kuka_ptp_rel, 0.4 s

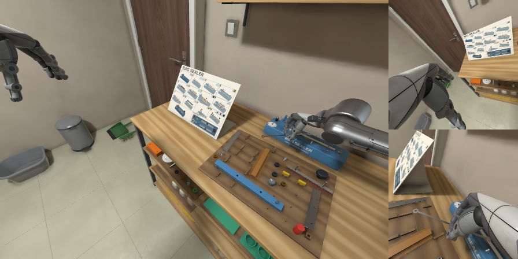R joints 41 79 -46 113 61 -48 54, 658 -371 119, 4 23 -97, 100 2 5, 0, tips 18 43 123, 19 57 124, 7 48 72, -11 45 64. L joints 54 112 -19 131 102 -76 48, 472 399 414, 0 0 -100, -100 0 0, 104, tips 9 10 133, 25 -112 135, 6 -113 135, -11 -113 131. Torso joints 661. Base. Camera 138 5 570, 76 5 -65, 6 -100 0

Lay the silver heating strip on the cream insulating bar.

R: PTP_REL {A1 -0.75, A2 0.83, A3 1.25, A4 -3.27, A5 -11.23, A6 -11.52, A7 25.27}
R: SET_thumb({thumb_x 1.0, thumb_y -0.1, thumb_z -0.8})
R: SET_middle({middle_x 0.1, middle_y 0.3, middle_z -1.1})
R: SET_ring({ring_x 0.0, ring_y 0.3, ring_z -1.1})
L: PTP_REL {A1 0.07, A2 -0.13, A3 0.08, A4 -0.07, A5 0.00, A6 -0.20, A7 0.01}
